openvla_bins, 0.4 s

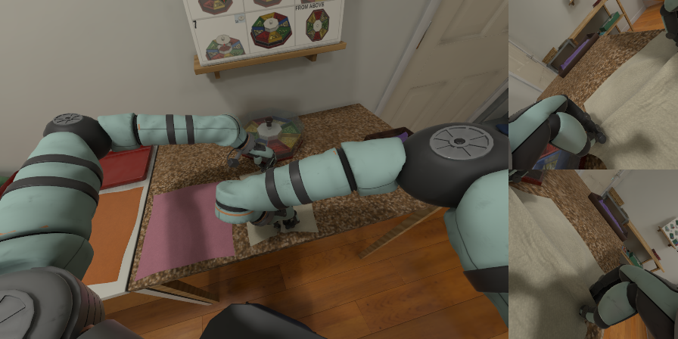R 75 151 464, 10 70 71, 97 -22 7, 10, tips 13 30 103, 17 51 104, 3 53 105. L 38 -1 575, 9 66 75, -97 21 -7, 0, tips 9 -41 99, 16 -29 100, 4 -50 104. Base. Head 20 36. Camera 1265, -8 -66 -75

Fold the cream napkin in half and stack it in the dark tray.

128 125 125 131 127 129 55 128 124 129 129 130 129 128 129 129 128 128 128 128 128 128 0 128 128 128 128 128 128 128 128 128 128 128 128 128 128
